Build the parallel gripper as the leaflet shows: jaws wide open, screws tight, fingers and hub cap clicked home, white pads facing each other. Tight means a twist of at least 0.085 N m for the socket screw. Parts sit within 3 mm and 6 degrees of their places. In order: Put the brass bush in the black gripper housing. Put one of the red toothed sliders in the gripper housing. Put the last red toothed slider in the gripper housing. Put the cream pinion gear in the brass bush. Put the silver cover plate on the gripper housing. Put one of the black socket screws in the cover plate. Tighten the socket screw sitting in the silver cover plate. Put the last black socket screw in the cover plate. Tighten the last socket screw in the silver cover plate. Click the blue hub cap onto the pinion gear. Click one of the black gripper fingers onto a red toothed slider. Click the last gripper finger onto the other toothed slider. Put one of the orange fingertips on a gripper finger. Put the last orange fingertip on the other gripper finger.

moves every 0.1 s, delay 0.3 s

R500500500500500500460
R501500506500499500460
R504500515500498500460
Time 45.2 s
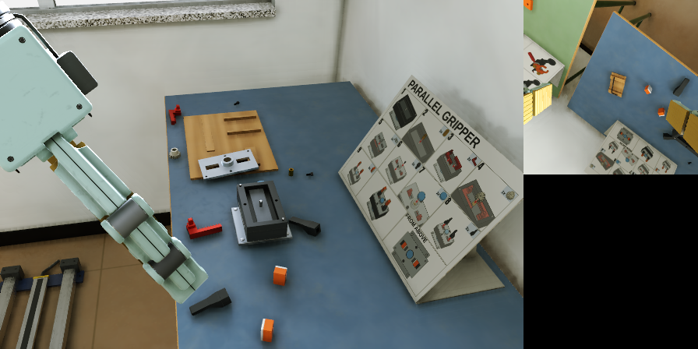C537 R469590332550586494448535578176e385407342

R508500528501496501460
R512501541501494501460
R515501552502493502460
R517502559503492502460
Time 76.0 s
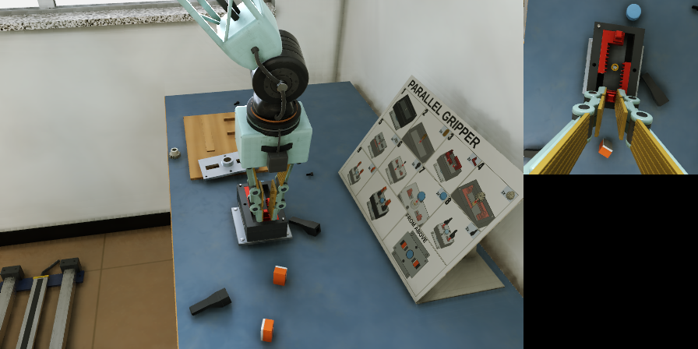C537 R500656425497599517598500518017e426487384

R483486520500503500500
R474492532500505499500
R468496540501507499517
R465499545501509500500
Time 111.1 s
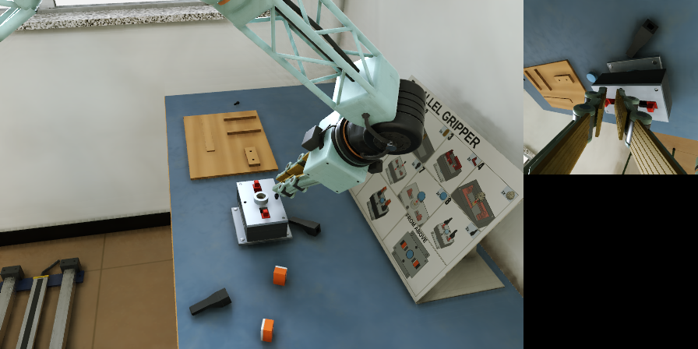C537 R510650439463582544479538410016e448507381

R497502504482477478500
R498502504485481483500
R498502503488487489500
R499501501493494494500
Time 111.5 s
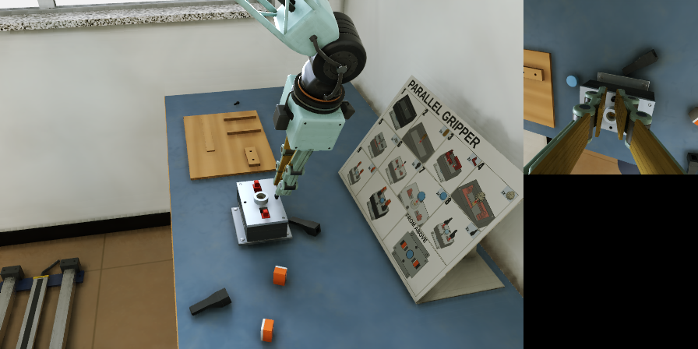C537 R509651440488598515525518405016e431495394

hold
hold
R500501501499500500500
hold
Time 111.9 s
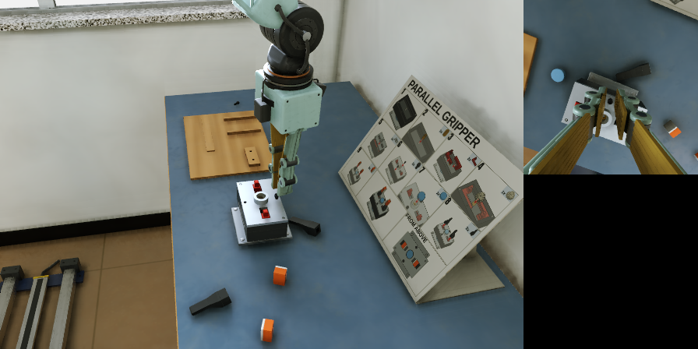C537 R509652441500600501542501409016e426492399

hold
R500503500
R500506500
R500507500
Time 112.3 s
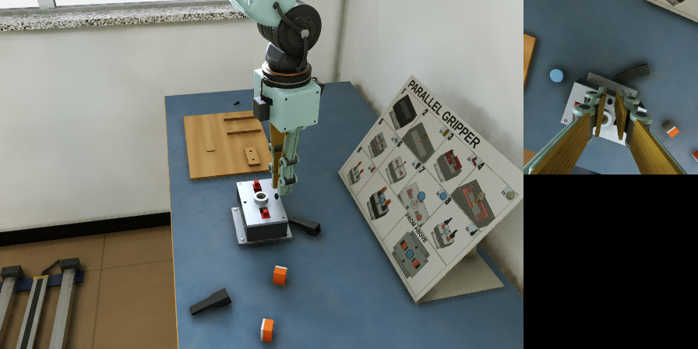C537 R509652441500600500542500409016e426493400

R499506500
R500505500
R500504500500500500484
hold
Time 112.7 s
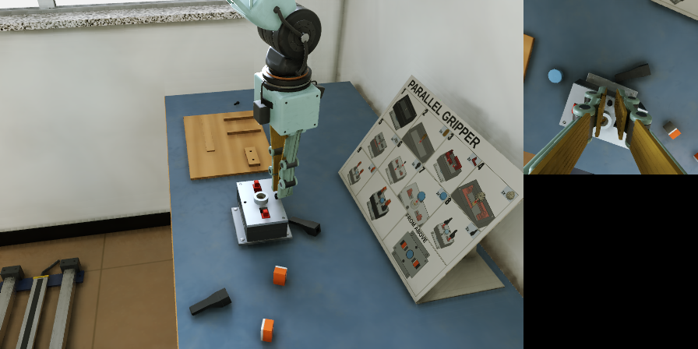C537 R509654441500600500542500409016e427494401

hold
hold
hold
hold
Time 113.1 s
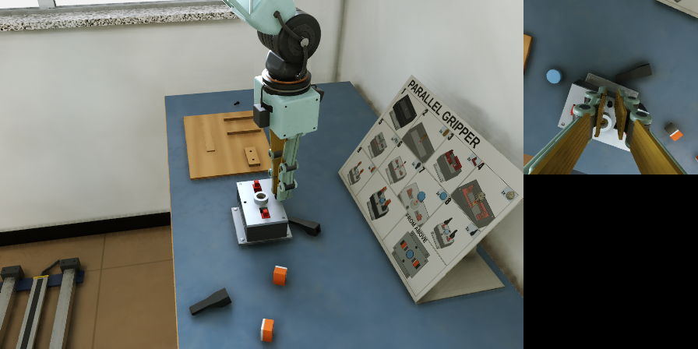C537 R509655441500600500542500409008e428494401

R500500500500503500500
R500500498500517500500
R501500497500532500500
R500500496500538500500
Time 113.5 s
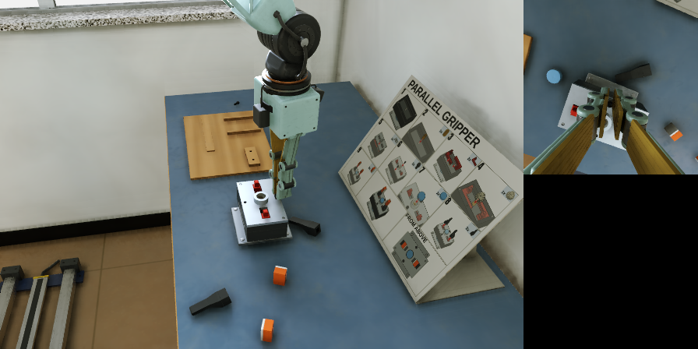C537 R509655441500600500541500409007e428494401

R500500496500538500500
R499500496500538500500
R499500496499539501500
R498500497499539501500
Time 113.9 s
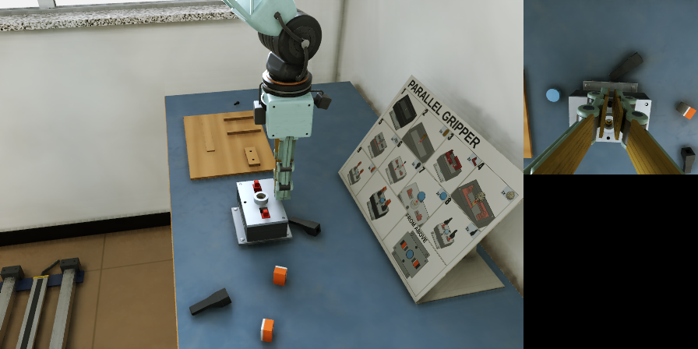C537 R509655440501600500494500400007e428494399

R498500497500538501500
R497500497500538500500
R497500498500539501500
R496500499500539501500
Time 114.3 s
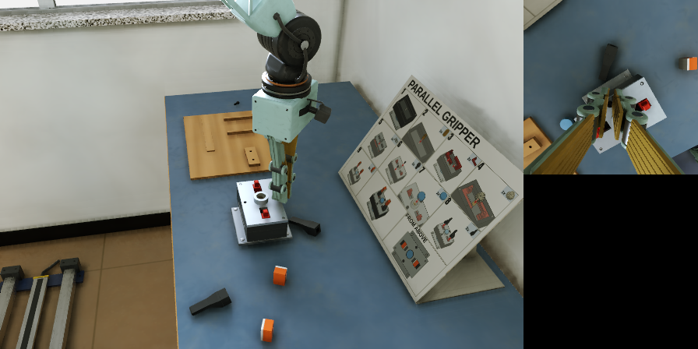C537 R508655438500600500439500421007e428493399

R497500499500536501510
R498500500500521500505
R499500500500507501500
hold
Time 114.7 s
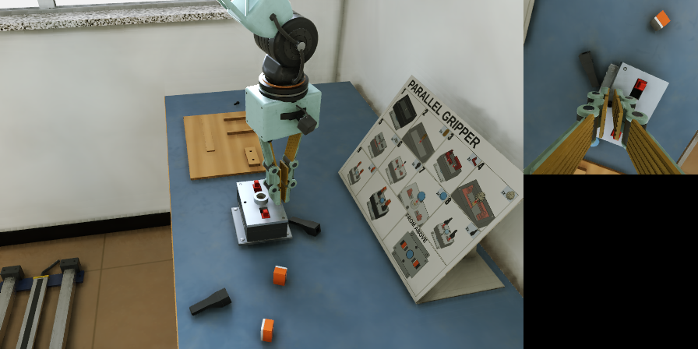C537 R507655437501600500405501470007e427492398

hold
R500500500500499500500
R501500500500496500500
R502500501500483500500
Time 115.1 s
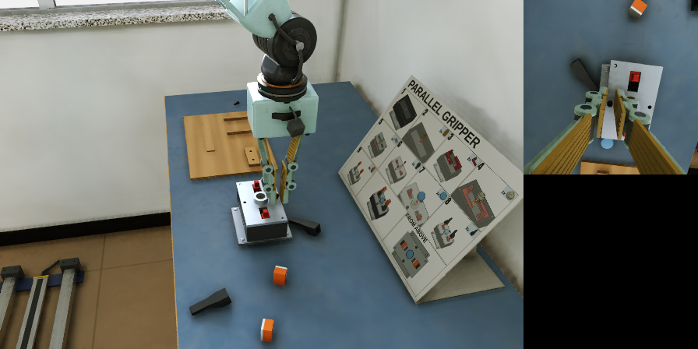C537 R506655437500600500402500482013e427492398

R503500501500468500500
R503501502500462500500
R503500502500461500500
R503500503500461500500
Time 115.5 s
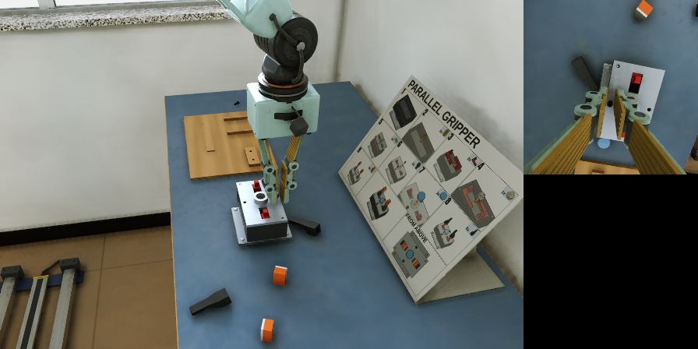C537 R507655437500600500407500464013e427493398

R503500503500461499500
R503500504500461499500
R501500504500461500500
R501500504500460500500
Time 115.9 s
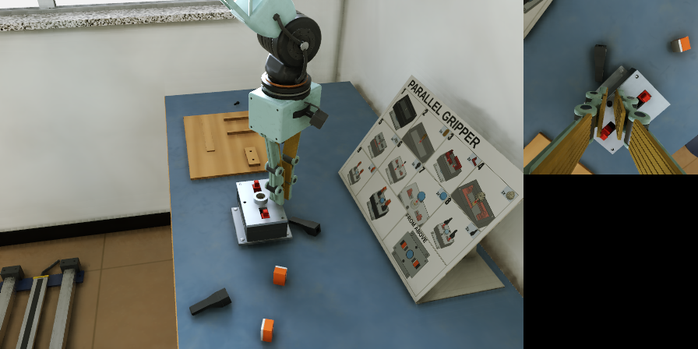C537 R508655438500600500438500421013e428494399

R500500504500459500500
R499500504500459500500
R498501504500460500500
R498500504500460500500
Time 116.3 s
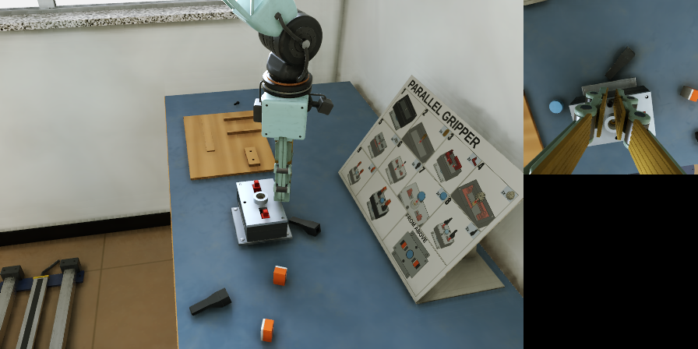C537 R509655440500600500503500400013e428494400

R498500504500460500500
R497500503500460500500
R496500502500460500500
R496500502500460500500
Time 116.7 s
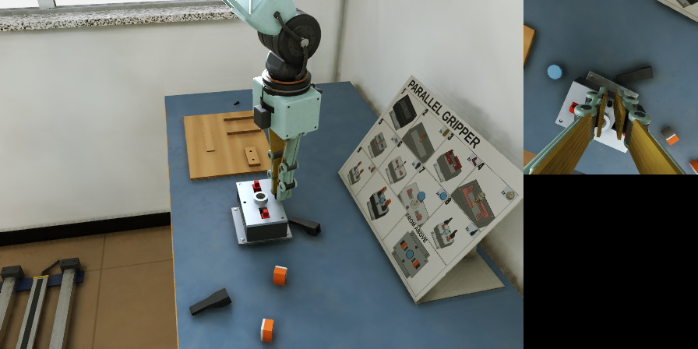C537 R508655442500600500562500421013e428494401

R496500502500461500500
R496500501500461500500
R497499500500462500487
R498500500500474500500
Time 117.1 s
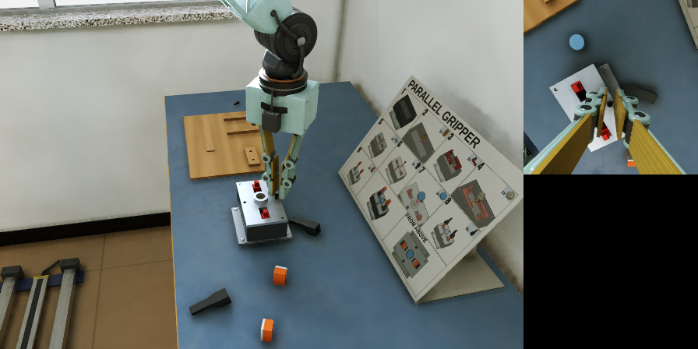C537 R507655443500600500596500472013e427494402

R499500500500490500500
hold
hold
R501500500501512500500
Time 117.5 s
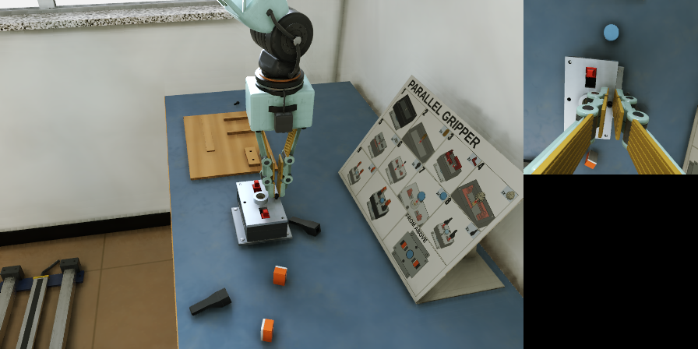C537 R505655443500600500598500518008e426493402

R503500500501529500500
R504500499500537500500
R504500499499538500500
R504500498500539499500
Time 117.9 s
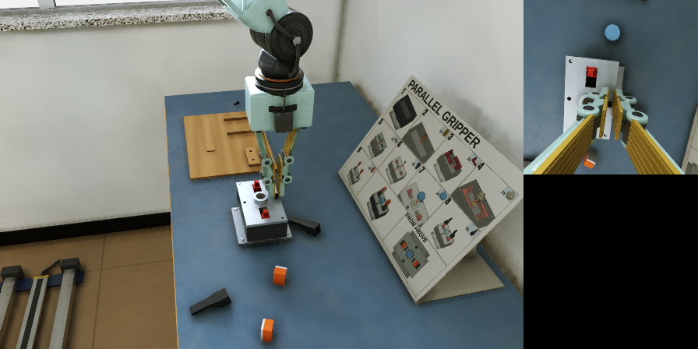C537 R506655443500600501600500505007e427493401

R503500498500540499500
R503500497500540499500
R503500497499540500500
R502500496499540500500
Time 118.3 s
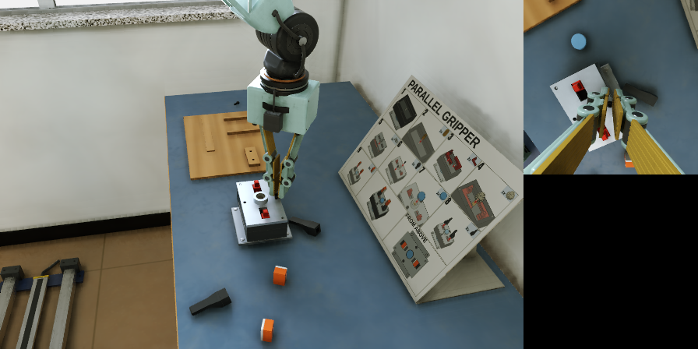C537 R507655443500600501585501447007e428494401

R501500496499540500500
R501500496500541500500
R500500496500541500500
R500500496499540500500
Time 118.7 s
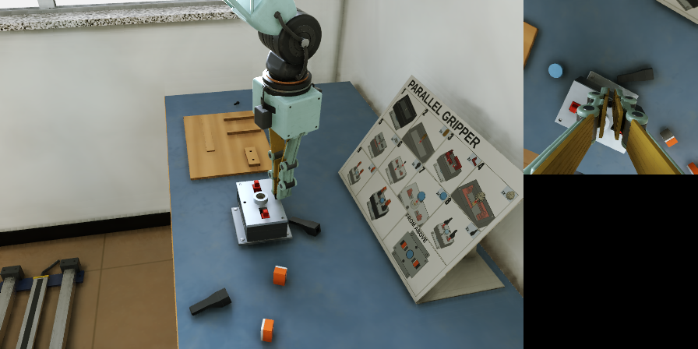C537 R509655441500600500537500407007e428494400

R499500496499540500500
R498500496499540501500
R498500497500539501500
R497500497500538501500
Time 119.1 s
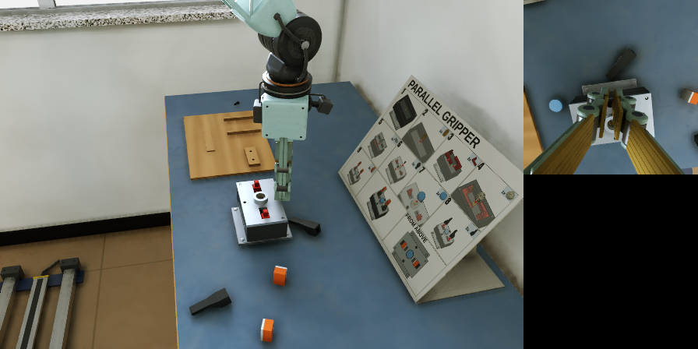C537 R509655439501600500475500403007e428494399

R497500497500539500500
R497500498500539500500
R496500499500539501500
R497500500500531502500
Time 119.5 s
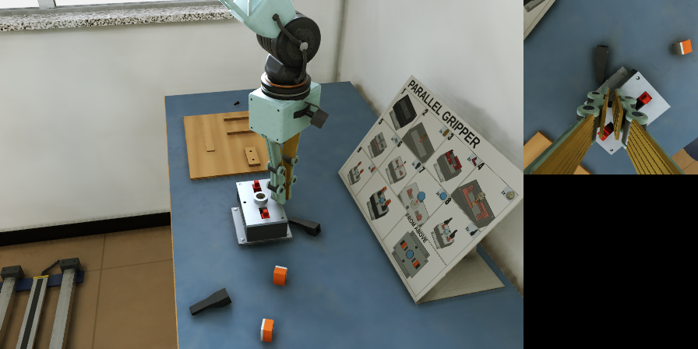C537 R508655438501600500424501435007e427493398

R499500500500515501500
hold
hold
R500500500500500500510
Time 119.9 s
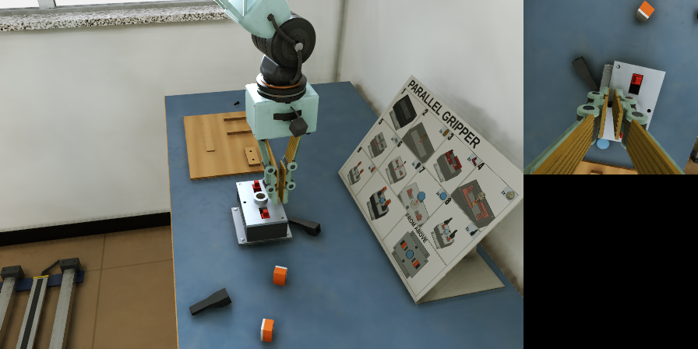C537 R506655437500600500402500481007e427492398

R500500500500500500505
hold
hold
R500501500500498500500
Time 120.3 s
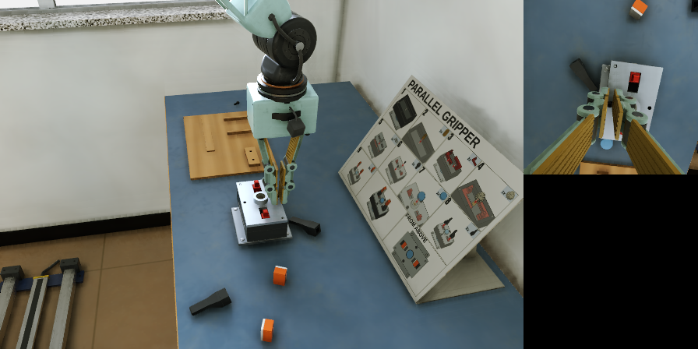C537 R506655437500600500402500482008e427492398

R501501501500485500500
R503500502500469500500
R504500502500462500500
R503500502500461500500
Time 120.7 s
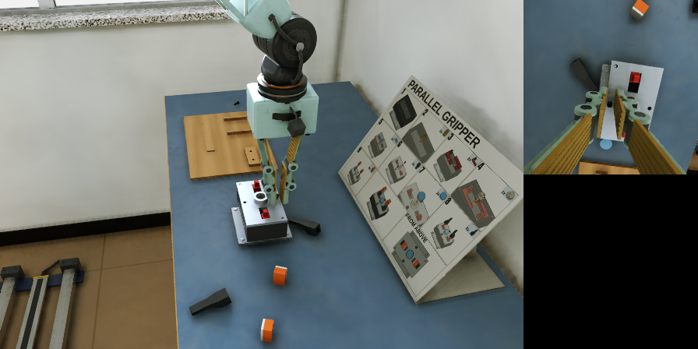C537 R507656437500600500404500472013e427493399

R503500502500461500500
R503500503500461500500
R503500504500461500500
R502500504500461500500
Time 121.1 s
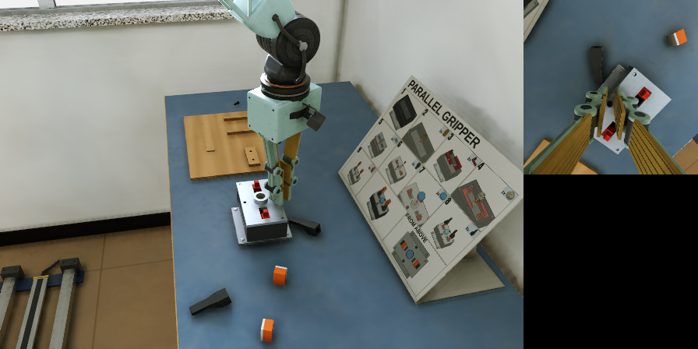C537 R508656438500600500431500428013e428493399

R500500504500460500500
R499500504500459500500
R499500504500460499500
R499500504500460500500
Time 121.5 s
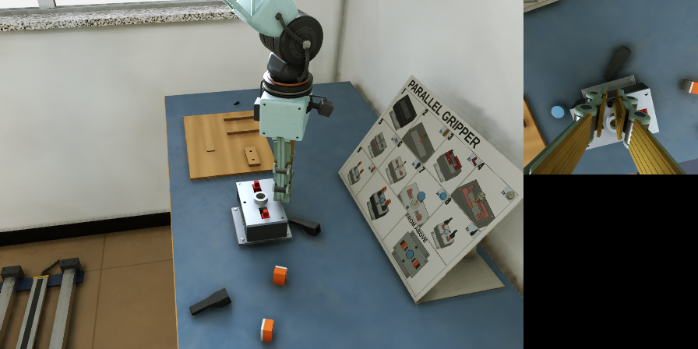C537 R509655440500600500493500400013e428494400

R498500504500459500500
R498501504500459500500
R497500503500460500500
R497500503500460500500
